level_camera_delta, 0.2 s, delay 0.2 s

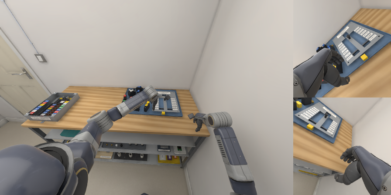R 323 547 379, 0 100 0, 24 0 97, 52, tips 15 13 124, 21 80 125, 4 81 125, -12 81 122, -27 83 109. L 62 543 559, 0 100 -1, -22 -1 -98, 52, tips 15 -13 124, 21 -80 125, 4 -80 125, -12 -81 122, -28 -83 109. Base. Head 19 39. Camera 679, 0 63 77, 100 0 0

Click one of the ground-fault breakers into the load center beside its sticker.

R500500499500500500501t500500500i500500500m500500500r500500500 L533503534501473500499t500500500i500500500r500501500l500500500 B500500500
